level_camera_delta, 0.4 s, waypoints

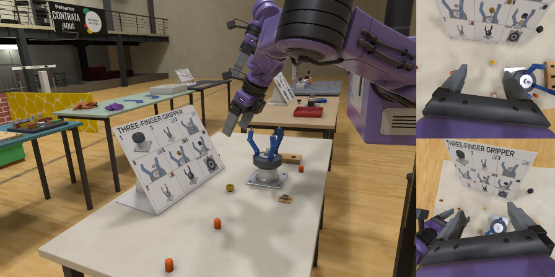R 89 61 976, -50 86 -5, 8 10 99, 94. L 72 213 822, -37 89 28, 61 0 79, 80. Base. Camera 1242, -2 28 96, 100 5 0

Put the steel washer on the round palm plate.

R498529604509509499500 L567580497486489480481 B500500500
